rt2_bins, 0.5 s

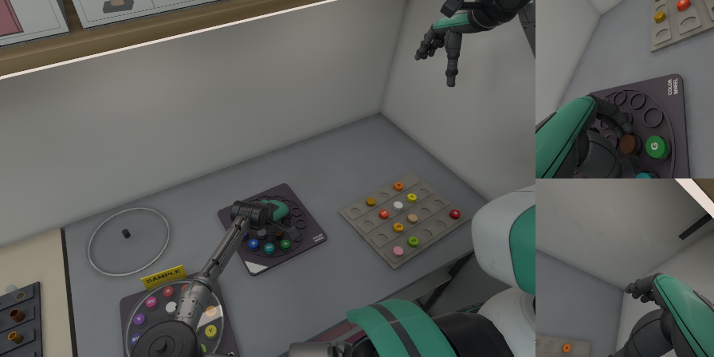R 570 -133 424, 0 0 -100, 100 0 0, 96, tips 15 -12 123, 21 106 124, 4 106 125, -13 107 122, -28 104 102. L 502 244 29, 0 0 -100, -73 69 0, 31, tips 15 -24 124, 24 -69 125, 6 -70 126, -10 -40 62, -21 -40 57. Base. Camera -14 377 821, 66 -14 -73, -24 -97 -3

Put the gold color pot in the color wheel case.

0 128 128 128 128 128 128 0 128 128 128 128 128 128 128 128 128 128 128 128 128 128 128 132 94 162 128 128 130 166 129 129 128 128 127 129 128 128 128 128 128 130 128 128 128 128 128 128
